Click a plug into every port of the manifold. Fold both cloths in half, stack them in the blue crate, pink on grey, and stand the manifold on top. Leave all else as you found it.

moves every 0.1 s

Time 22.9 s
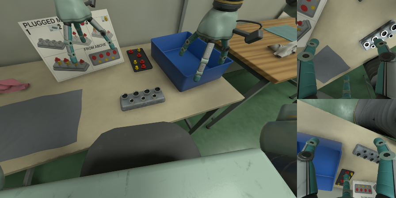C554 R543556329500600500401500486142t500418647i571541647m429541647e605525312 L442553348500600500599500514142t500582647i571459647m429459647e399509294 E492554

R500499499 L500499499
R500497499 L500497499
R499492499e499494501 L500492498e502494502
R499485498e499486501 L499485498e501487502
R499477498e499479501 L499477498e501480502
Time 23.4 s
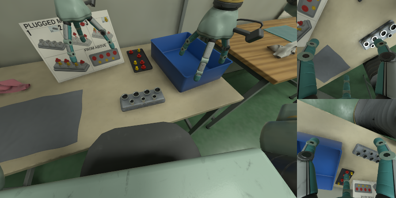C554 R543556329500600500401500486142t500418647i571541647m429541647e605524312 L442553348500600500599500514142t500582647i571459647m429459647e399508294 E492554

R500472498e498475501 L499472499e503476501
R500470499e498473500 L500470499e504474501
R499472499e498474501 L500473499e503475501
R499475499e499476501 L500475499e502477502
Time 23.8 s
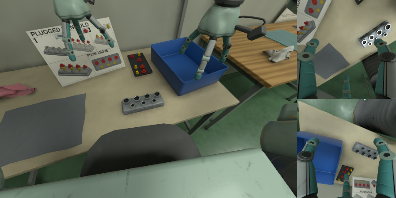C554 R543555329500600500401500486142t500418647i571541647m429541647e605523311 L442551348500600500599500514142t500582647i571459647m429459647e399507294 E492554

R499476499e499478501 L500477499e501478502
R500476499e499478501 L499476498e501478502
R500476498e499478501 L499476498e501478502
R500475498e499477501 L499475498e501477502
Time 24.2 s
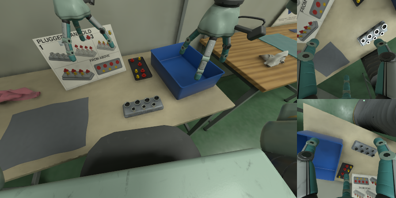C554 R543555329500600500401500486142t500418647i571541647m429541647e605524311 L442551348500600500599500514142t500582647i571459647m429459647e399507294 E492554

R500475498e499476501 L500475499e502477502
R499474499e499476501 L500475499e502477502
R499475499e499476501 L500475499e502477502
R499476499e499477502 L500476498e501478502
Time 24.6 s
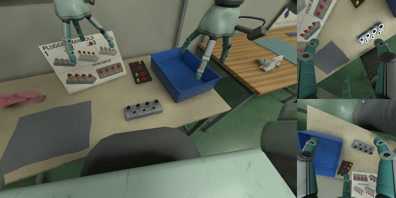C554 R543555329500600500401500486142t500418647i571541647m429541647e605524311 L442551348500600500599500514142t500582647i571459647m429459647e399507294 E492554

R500481499e500481502 L500481498e499481503
R500488498 L499488498e499489503
Le501496503
hold
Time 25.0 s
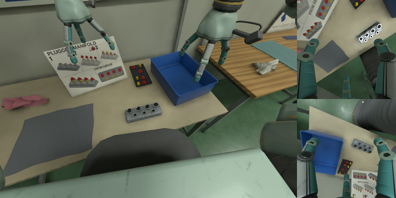C554 R543557329500600500401500486142t500418647i571541647m429541647e606525312 L442553348500600500599500514142t500582647i571459647m429459647e398509294 E492554

L500499499
hold
hold
hold
B500499502
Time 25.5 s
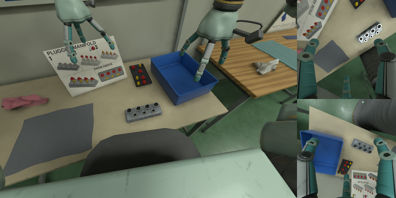C554 R544557329500600500401500486142t500418647i571541647m429541647e606525312 L442553348500600500599500514142t500582647i571459647m429459647e399509294 E492554

B498497507
B496494514
B494490521
B493487528
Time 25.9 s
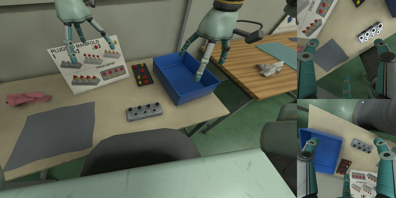C554 R544556329500600500401500486142t500418647i571541647m429541647e606525311 L443553348500600500599500514142t500582647i571459647m429459647e399509294 E492554

B491484536
R501499499 B490480543
B488477549
B487475555
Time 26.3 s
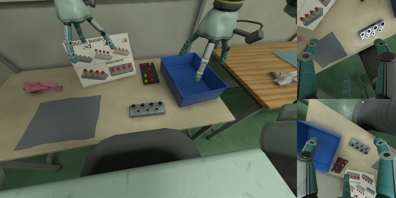C554 R544556329500600500401500486142t500418647i571541647m429541647e606525311 L442553348500600500599500514142t500582647i571459647m429459647e399509294 E492554

B486472560
B485470565
B483468570
B483466574
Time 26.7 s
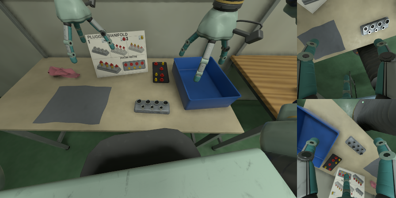C554 R544557329500600500401500486142t500418647i571541647m429541647e606525311 L442553348500600500599500514142t500582647i571459647m429459647e399509294 E492554

B482463578
B482462581
B481462583
B481461584
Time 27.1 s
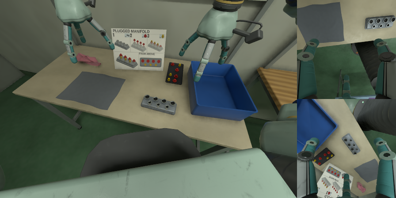C554 R543556329500600500401500486142t500418647i571541647m429541647e605525314 L442553348500600500599500514142t500582647i571459647m429459647e399509290 E492554

B481460585
B481460585
B481461585
B481461584
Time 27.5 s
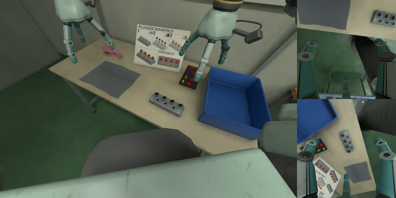C554 R543556329500600500401500486142t500418647i571541647m429541647e606525312 L442553348500600500599500514142t500582647i571459647m429459647e399509294 E492554

B481462582
B482463579
B482465576
B483466573
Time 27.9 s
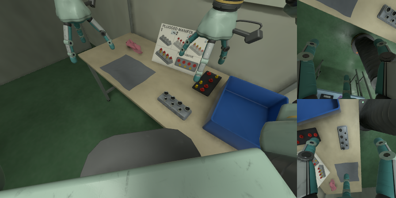C554 R543556329500600500401500486142t500418647i571541647m429541647e605525312 L442553348500600500599500514142t500582647i571459647m429459647e399509295 E492554

B484468569
B485470564
B486473558
B488476552
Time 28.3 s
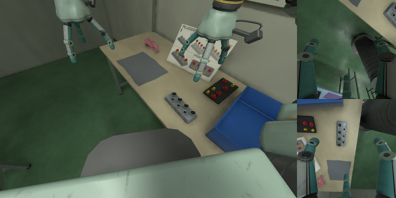C554 R543557329500600500401500486142t500418647i571541647m429541647e605525312 L442553348500600500599500514142t500582647i571459647m429459647e398509295 E492554

B489479547
B490482540
B492485533
B494488526
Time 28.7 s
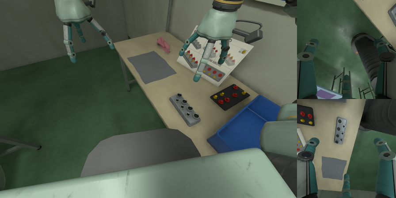C554 R543557329500600500401500486142t500418647i571541647m429541647e605525312 L442553348500600500599500514142t500582647i571459647m429459647e398509294 E492554

B495491519
B497495512
hold
hold
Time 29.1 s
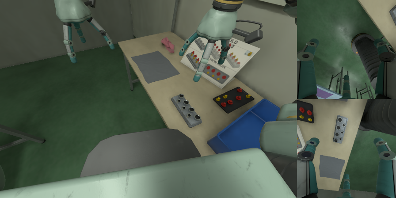C554 R543557329500600500401500486142t500418647i571541647m429541647e605525312 L442553348500600500599500514142t500582647i571459647m429459647e398509294 E492554

hold
hold
hold
hold
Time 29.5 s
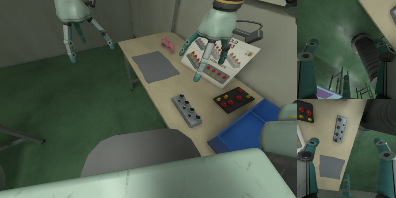C554 R543557329500600500401500486142t500418647i571541647m429541647e606525311 L442553348500600500599500514142t500582647i571459647m429459647e399509294 E492554

E491496
E473486
E455477
E452475
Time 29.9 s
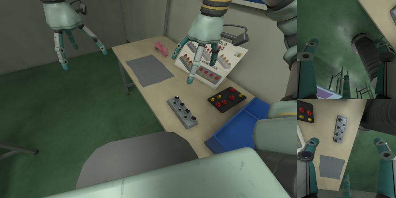C552 R538557331500600500402500480142t500418647i571541647m429541647e601525317 L436554344500600500598500520142t500582647i571459647m429459647e395509288 E488552

E466483
hold
hold
hold
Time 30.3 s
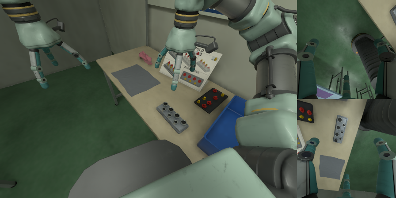C548 R523558335500600500406500466142t500418647i571541647m429541647e587527330 L420555333500600500594500534142t500582647i571459647m429459647e388511271 E480548

hold
hold
hold
R507508505500495500500t500506500i495497500m505497500
R515517512500490500500t500512500i490494500m510494500
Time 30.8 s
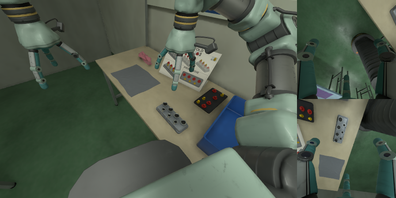C548 R524560336500600500407500462141t500422647i568539647m432539647e588527330 L420555333500600500594500534142t500582647i571459647m429459647e388511271 E480548

R524528519500484500500t500511500i490494500m510494500
R530533522500481500500t500509499i491495499m509495499
R534536524500479500500t500506500i491495500m509495500
R535536524501479500500t500505500i490495500m510495500
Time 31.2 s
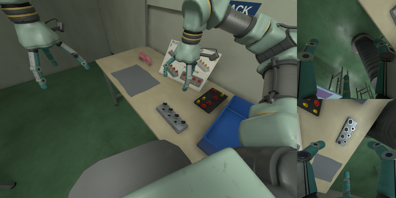C548 R533571344500600499417499444116t500433647i557533647m443533647e598534326 L420555333500600500594500534142t500582647i571459647m429459647e388511271 E480548

R536536522501479500500t500506500i490494500m510494500
R537536521501479500500t500507500i490494500m510494500
R538536519500478500500t500508500i490494500m510494500
R539536518501478500500t500508500i490494500m510494500
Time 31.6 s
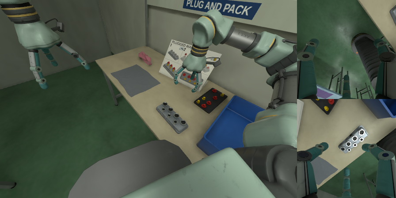C548 R549587353500600499439499421090t500442647i544525647m456525647e608542320 L420555333500600500594500534142t500582647i571459647m429459647e388511271 E480548

R541536516501479499500t500508500i490494500m510494500
R543536515501479499500t500508500i490494500m510494500
R544536513500479500500t500508500i489494500m511494500
R545536511500478500500t500511500i489494500m511494500
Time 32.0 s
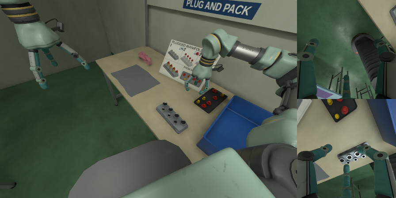C548 R566602359500600499463499407065t500452647i532518647m468518647e616548312 L420555333500600500594500534142t500582647i571459647m429459647e388511271 E480548

R547536509501478500500t500512500i495497500m505497500
R548536507501479500500t500512500i496498500m504498500
R548536505501479500500t500512500i498499500m502499500
R547535504501479500500t500506498i489494496m511494496
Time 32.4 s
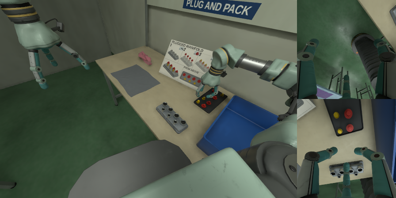C548 R582614362500600499487499401049t500465647i527516647m473516647e622552305 L420555333500600500594500534142t500582647i571459647m429459647e387511271 E480548

R543535503501481499500t500503500i499499500m501499500
R537536501500485499500t500505499i494496498m506496498
R524534500500490500500t500513496i489493495m511493495
R512528499501495500500t500501500i501501500m499501500
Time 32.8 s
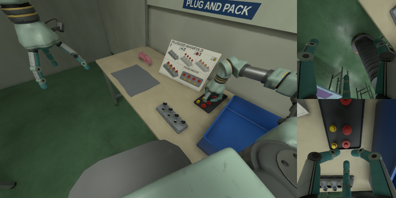C548 R596629364500600499507499400032t500473645i519511644m481511644e625555301 L420555333500600500594500534142t500582647i571459647m429459647e387511271 E480548

R503517499501498500500i507504502m493504502
R500506499
L499499498
hold
